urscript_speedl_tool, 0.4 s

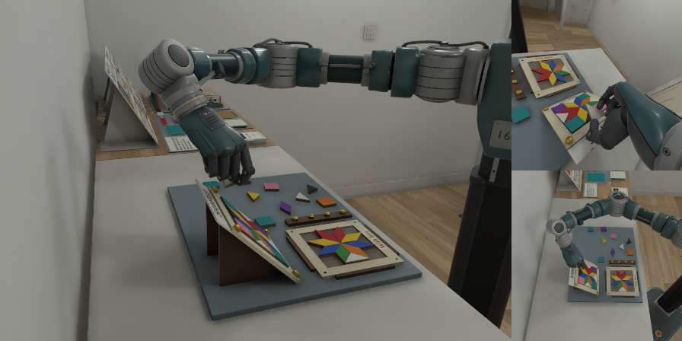R -42 294 686, 7 99 12, 78 2 -62, 11, tips 18 28 107, 18 64 108, 7 44 65, -10 42 57, -22 41 52. Base. Camera 1287, 1 37 93, 100 -2 0

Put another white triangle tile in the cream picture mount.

speedl(in_tool([0.149, 0.129, 0.122, 0.11, 0.01, -0.67]), a=5)
rq_move(255)
set_thumb([0.000, 0.000, 0.000])
set_index([0.000, 0.000, 0.000])
set_middle([0.000, 0.000, 0.000])
set_ring([0.000, 0.000, 0.000])
set_little([0.000, 0.000, 0.000])
set_base([0.000, 0.000, 0.000])
